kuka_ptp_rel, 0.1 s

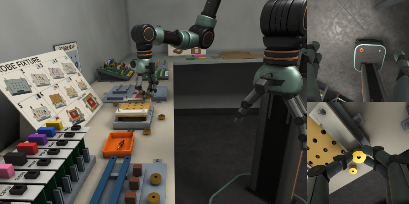R joints 10 11 92 12 -101 168, 471 -306 82, 0 0 -100, -98 -21 0, 15, tips 0 -16 145, 12 15 146, -12 17 146. L joints 13 -10 93 -10 -106 89, 484 182 114, 0 0 -100, 0 -100 0, 126, tips 0 75 145, 12 -74 147, -12 -74 147. Torso joints 880. Base. Camera 941 364 348, -56 -75 -35, -79 61 -5

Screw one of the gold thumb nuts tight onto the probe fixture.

R: GRIP(0.7)
R: SET_thumb({thumb_x 0.0, thumb_y -13.1, thumb_z 7.0})
R: SET_index({index_x 0.0, index_y 8.5, index_z 3.9})
R: SET_middle({middle_x 0.0, middle_y 11.5, middle_z 5.5})
